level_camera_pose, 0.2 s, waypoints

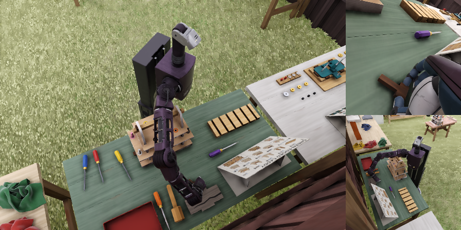R 141 1295 279, -14 99 10, 61 0 79, 10, tips 14 22 91, 15 54 92, 5 36 54, -8 34 49, -18 33 44. Base. Camera 1300, 1 87 50, 100 -1 0
R535824320486599510561500579010t500500500i500500500m500500500r500500500l500500500 B500500500

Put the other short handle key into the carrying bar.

R535823320486598510561500579000t502522488i505479486m500500499r499501498l500501499
